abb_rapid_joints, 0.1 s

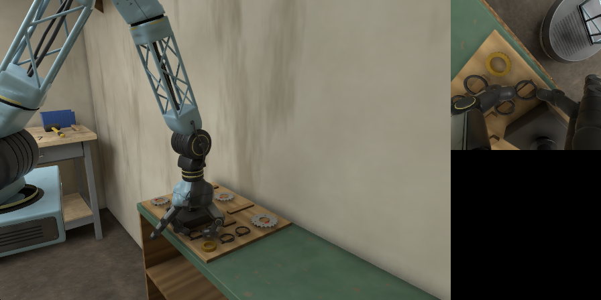R joints 26 29 17 135 -26 19 -129, 500 -85 20, 0 0 -100, -80 60 0, 37, tips 0 -31 158, 30 116 164, 0 29 160, -30 116 164. Torso joints 543. Camera 205 -837 505, 45 85 -28, 88 -47 -2
MoveAbsJ [25.8,28.8,16.8,135.2,-26.1,18.7,-129.0], vmax, fine, tool0;
g_MoveTo 36.9;
Set_thumb [0.0,-31.0,157.7];
Set_index [30.3,116.4,164.2];
Set_middle [0.0,29.2,159.5];
Set_ring [-30.3,115.5,163.9];
Set_torso [543.3];

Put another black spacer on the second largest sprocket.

MoveAbsJ [25.8,28.8,16.8,135.1,-26.1,18.7,-129.0], vmax, fine, tool0;
g_MoveTo 22.1;
Set_thumb [0.0,-29.1,156.5];
Set_index [30.3,111.4,168.1];
Set_middle [0.0,24.4,157.9];
Set_ring [-30.3,107.6,168.9];
